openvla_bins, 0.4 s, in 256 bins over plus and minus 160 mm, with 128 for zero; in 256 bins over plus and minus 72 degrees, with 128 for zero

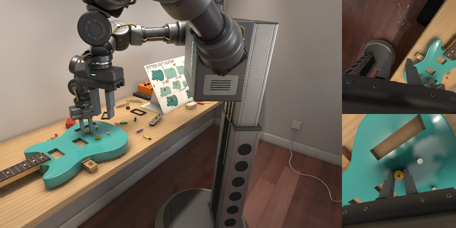R -371 74 986, -3 90 43, 83 -21 51, 22. L -178 -6 593, -2 91 42, -94 -16 30, 31. Base. Camera 560, 3 -90 -43

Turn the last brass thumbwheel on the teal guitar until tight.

128 129 129 126 207 165 42 128 128 128 128 128 128 71 128 128 128
